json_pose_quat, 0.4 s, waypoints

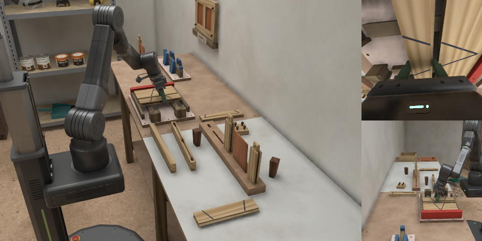R 479 384 60, 26 0 -97, 1 100 0, 56. Base. Camera 41 -1206 864, 28 82 -50, 95 -32 -1
{"arm": {"position": [0.479, 0.384, 0.060], "rotation": [0.132, 0.006, 0.991, 0.000], "gripper": 0.056}, "base": [0.000, 0.000, 0.000]}

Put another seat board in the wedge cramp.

{"arm": {"position": [0.479, 0.383, 0.055], "rotation": [0.132, 0.006, 0.991, 0.001], "gripper": 0.071}, "base": [0.000, 0.001, 0.001]}
